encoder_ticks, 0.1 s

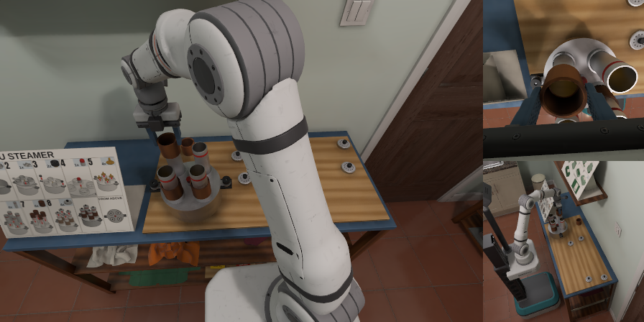R joints -35 25 94 0 61 38, 503 315 271, 0 0 -100, -4 -100 0, 57. Torso joints 506. Base. Camera 0 142 753, 64 -6 -77, -10 -100 0
1645,2334,3119,2047,2744,2479,57,506,0,0,2048

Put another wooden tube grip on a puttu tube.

1644,2355,3146,2047,2695,2480,46,506,0,0,2048
